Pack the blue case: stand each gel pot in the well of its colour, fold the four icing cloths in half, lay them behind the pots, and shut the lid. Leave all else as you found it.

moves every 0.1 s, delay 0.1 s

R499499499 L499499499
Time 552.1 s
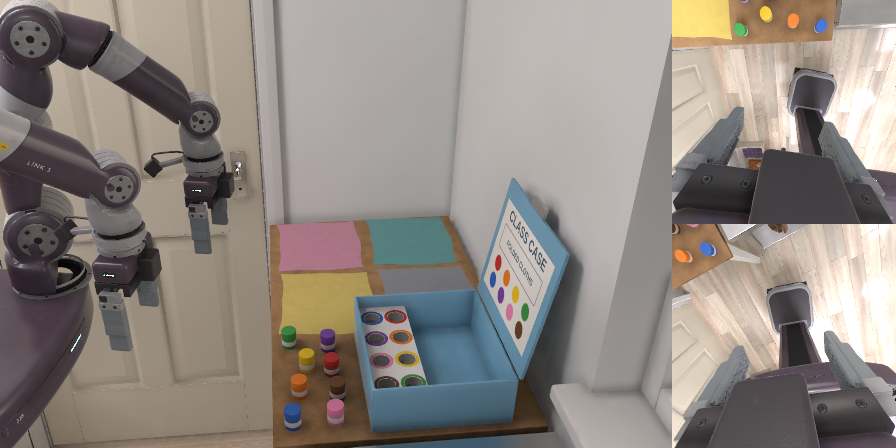C529 R431659455500600501487501401094e382566419 L447664524499600500486500401094e393566507

B501502501
B503509503
B507517505
B510526508
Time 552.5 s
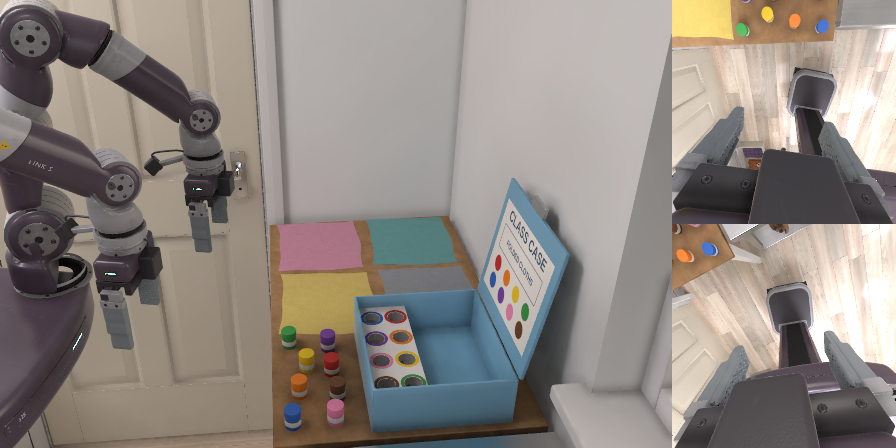C529 R431658456500600501488501401094e383566421 L447663525500600500487500401094e394566508

B513534511
B516542513
R501500503 B519548515
B521554516
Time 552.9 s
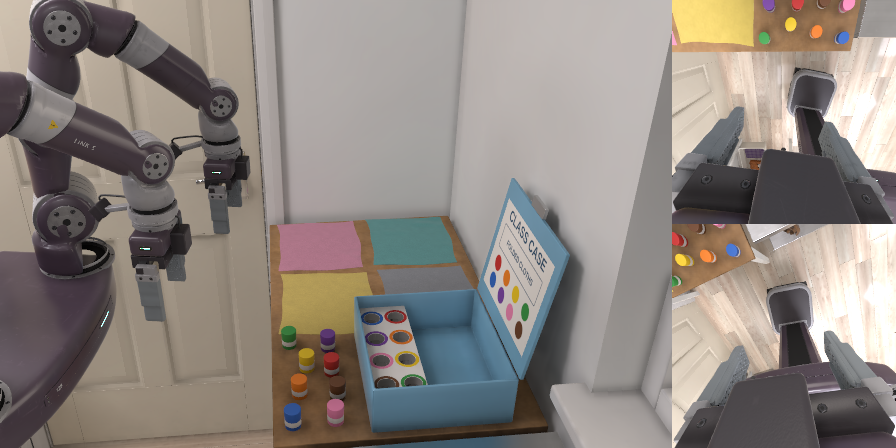C529 R440659474499600501491501400094e391566435 L453663544500600500490500400094e400566522

B522559518
B523562519
B524564520
B525566520
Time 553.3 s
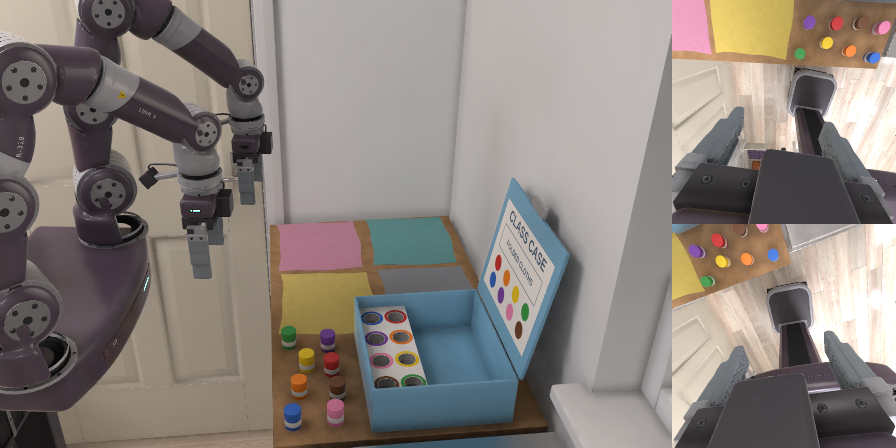C529 R452659503499600501496501400094e405566460 L462664573499600500496500400094e408566548

B525566520
B524564520
B523561519
B522557518
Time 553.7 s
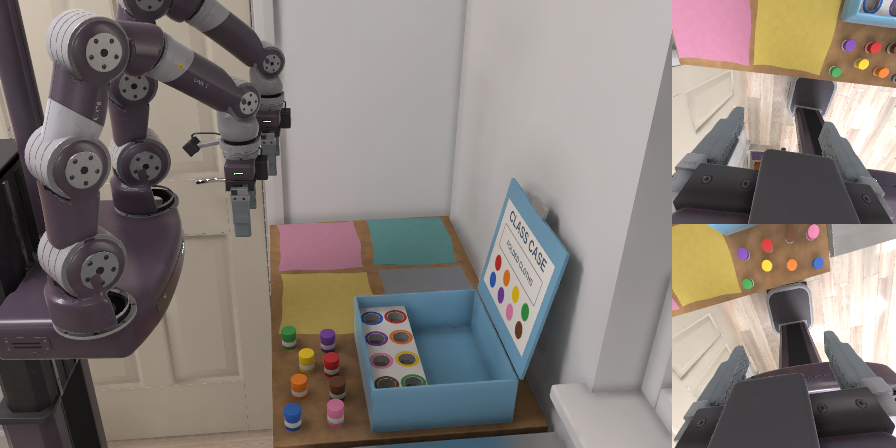C529 R463659536499600500502501400094e419566489 L469664606499600499502499400094e417566577

B520552516
B518547515
B515540513
B512532510
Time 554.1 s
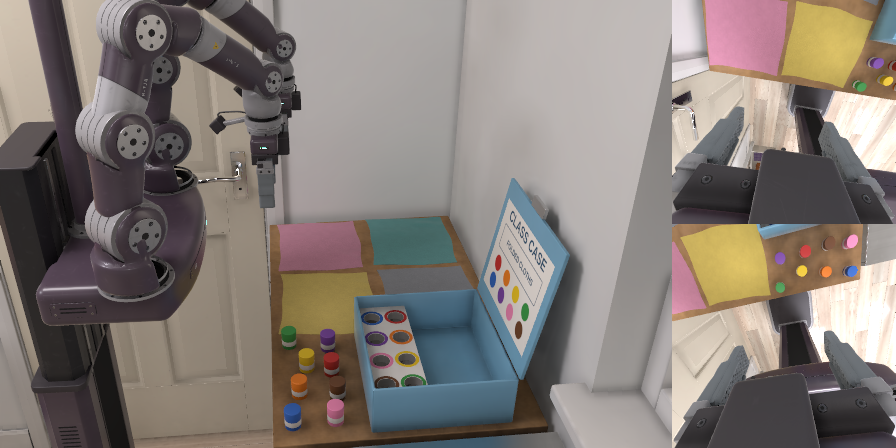C529 R470659561499600500507501400094e428566513 L472664632499600499507499400094e422566601

B509524507
B506515505
B503507502
hold
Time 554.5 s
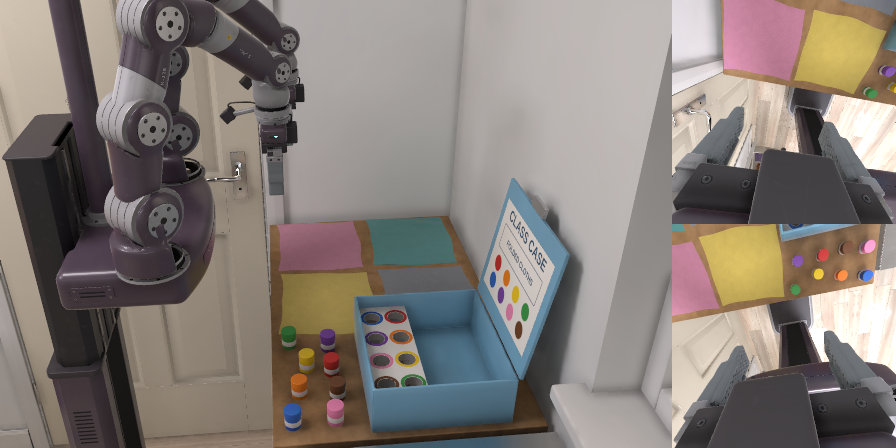C529 R473659572499600500509500400094e433566525 L473664642499600499509499400094e424565613

hold
hold
hold
hold
